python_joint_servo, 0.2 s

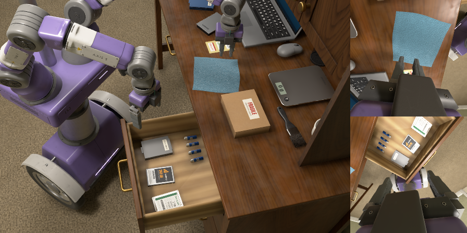R joints -25 33 -8 86 -16 68 25, 486 -70 323, 0 0 -100, 0 -100 0, 94. L joints 16 40 2 65 -22 71 -70, 543 366 259, 0 0 -100, -88 -47 0, 25. Torso joints 90. Camera 948 -633 1300, -31 50 -81, 84 54 0
right.servo_j([-0.437, 0.584, -0.145, 1.494, -0.273, 1.192, 0.429])
right.gripper.move(0.094)
left.servo_j([0.279, 0.705, 0.029, 1.132, -0.384, 1.237, -1.221])
left.gripper.move(0.025)
torso.move(0.090)

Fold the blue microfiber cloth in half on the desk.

left.servo_j([0.284, 0.818, 0.028, 1.011, -0.384, 1.241, -1.231])
